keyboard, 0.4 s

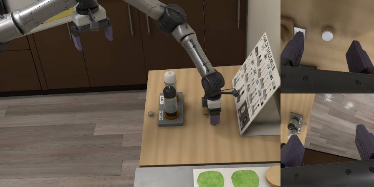R -223 664 1273, 0 100 0, -89 0 -45, 94. L 183 1236 1563, -1 100 0, 2 0 -100, 78. Base. Camera 2127, -6 57 82, 99 11 0

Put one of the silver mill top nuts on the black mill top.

-
